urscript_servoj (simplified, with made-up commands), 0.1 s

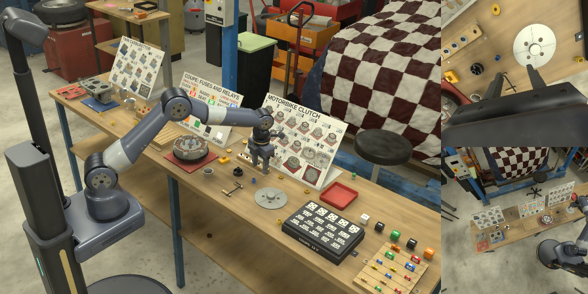R joints 29 56 48 1 76 -19, 592 -295 124, 2 1 -100, -18 -98 -1, 53. Torso joints 528. Base. Camera -476 -1135 1099, 59 59 -55, 71 -71 0
servoj([0.5139, 0.9712, 0.8299, 0.0203, 1.3231, -0.3359])
rq_move(132)
set_torso([0.528])
set_base([0.000, 0.000, 0.0000])

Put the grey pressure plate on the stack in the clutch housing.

servoj([0.5789, 1.0999, 0.6376, 0.0136, 1.3988, -0.3721])
